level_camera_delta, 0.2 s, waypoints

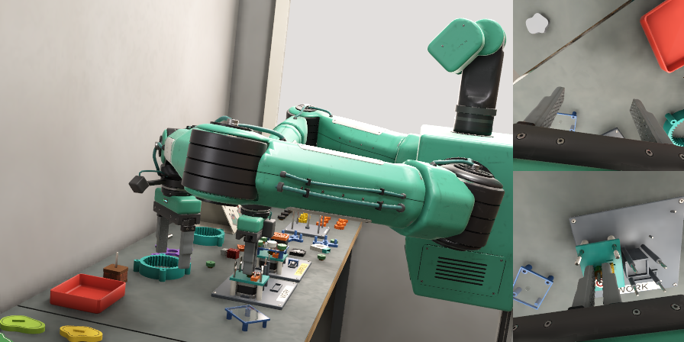R 28 426 1348, 0 100 0, 25 1 97, 12. L -125 365 1190, 0 100 0, -54 0 84, 90. Base. Camera 493, 2 15 99, 99 -10 0

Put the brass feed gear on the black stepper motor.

R500499500500500500503 L500500500500500500500 B500500500
